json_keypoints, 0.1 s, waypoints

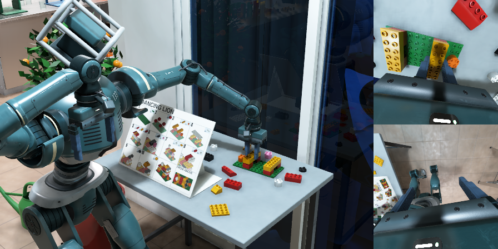R 279 -198 436, 0 0 -100, 1 -100 0, 110. L 329 632 48, 0 0 -100, -100 5 0, 30. Base. Camera 1106 -983 988, -52 75 -41, 83 55 -3
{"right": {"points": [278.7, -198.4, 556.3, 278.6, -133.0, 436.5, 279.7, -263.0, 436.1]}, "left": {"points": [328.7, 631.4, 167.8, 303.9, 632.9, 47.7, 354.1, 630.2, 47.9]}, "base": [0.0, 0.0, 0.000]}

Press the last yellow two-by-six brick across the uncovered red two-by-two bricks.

{"right": {"points": [279.2, -197.9, 555.7, 279.2, -132.8, 435.7, 279.2, -262.8, 435.7]}, "left": {"points": [328.6, 631.6, 154.8, 319.0, 632.1, 34.8, 339.0, 631.0, 34.8]}, "base": [-0.2, 0.3, -0.001]}
